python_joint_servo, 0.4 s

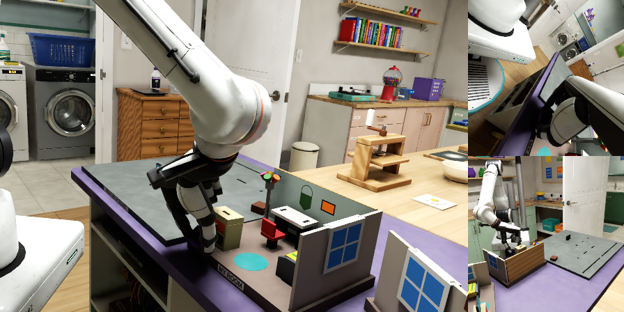R joints 9 4 127 12 87 173, 417 81 50, 23 19 -96, -62 79 1, 25, tips 21 35 176, 21 97 178, 9 64 89, -14 61 79, -31 60 72. Torso joints 403. Base. Camera 459 -566 378, 1 97 -26, 100 1 10
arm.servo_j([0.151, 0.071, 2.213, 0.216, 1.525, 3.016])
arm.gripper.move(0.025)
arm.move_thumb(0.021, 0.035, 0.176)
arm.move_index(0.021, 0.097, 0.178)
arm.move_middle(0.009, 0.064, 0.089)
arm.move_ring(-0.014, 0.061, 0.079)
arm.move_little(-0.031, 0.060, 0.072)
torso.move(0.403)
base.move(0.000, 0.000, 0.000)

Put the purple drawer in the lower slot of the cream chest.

arm.servo_j([0.207, 0.027, 2.262, 0.214, 1.553, 2.895])
arm.gripper.move(0.010)
arm.move_thumb(0.022, 0.051, 0.173)
arm.move_index(0.024, 0.082, 0.175)
